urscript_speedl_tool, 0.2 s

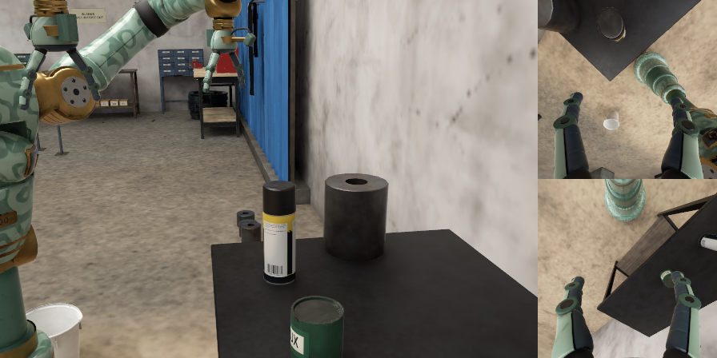R -260 76 625, 0 100 0, 60 0 80, 83, tips 0 -49 96, 0 49 97. L -81 92 926, 0 100 0, -60 0 -80, 83, tips 0 50 96, 0 -49 97. Camera 478, 0 28 96, 100 1 0

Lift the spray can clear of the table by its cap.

speedl(in_tool([0.000, -0.001, -0.002, 0.00, 0.00, 0.00]), a=5) # right
rq_move(0) # right
set_thumb([0.000, 0.000, 0.000]) # right
set_index([0.000, 0.000, 0.000]) # right
speedl(in_tool([0.001, 0.001, -0.001, 0.00, 0.00, 0.00]), a=5) # left
rq_move(0) # left
set_thumb([0.000, 0.000, 0.000]) # left
set_index([0.000, 0.000, 0.000]) # left
